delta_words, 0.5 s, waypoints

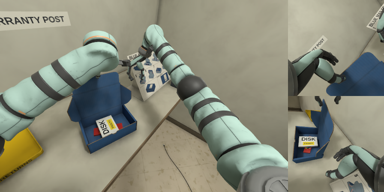R -11 305 520, 20 94 -29, -94 27 23, 43, tips 13 12 105, 18 67 105, 3 67 105. L -172 224 418, -23 91 33, 52 40 -75, 43, tips 13 -12 104, 18 -67 105, 3 -67 106. Base. Head -28 30. Camera 521, 5 62 78, 100 -8 0

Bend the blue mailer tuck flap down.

R right 1 up 1 near 1 tipaway 0 open 1t500500500i500500500m500500500 L right 1 tipaway 0t500500500i500501500m500500500 B500500500
